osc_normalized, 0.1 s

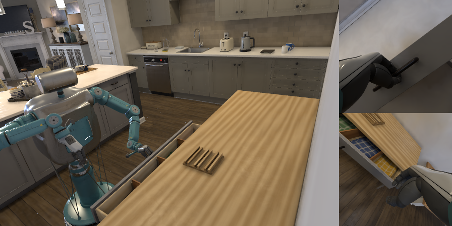R 487 -198 1003, -15 -1 -99, 99 1 -15, 35, tips 15 22 124, 21 72 125, 4 72 125. L 593 198 766, 83 -14 -53, -54 1 -84, 0, tips 15 -43 123, 20 -51 123, 5 -48 123. Base. Camera 1412 -599 1616, -56 71 -43, 81 58 -11

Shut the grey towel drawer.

[0.000, 0.000, 0.000, 0.000, 0.000, 0.000, 0.27, 0.000, 0.000, 0.000, 0.000, 0.000, 0.000, 0.000, 0.000, 0.000, 0.065, 0.000, 0.006, 0.000, 0.000, 0.000, 1.00, 0.000, 0.000, 0.000, 0.000, 0.000, 0.000, 0.000, 0.000, 0.000, 0.000, 0.000, 0.000]
